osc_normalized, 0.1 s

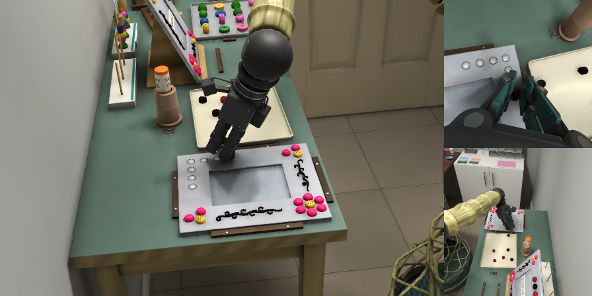R 632 126 857, 41 -9 -91, -21 -98 0, 18. Camera 409 1018 1510, 20 -79 -58, -98 -20 -6

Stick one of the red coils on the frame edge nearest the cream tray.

[-0.001, -0.001, 0.002, 0.000, 0.000, 0.000, 0.42]
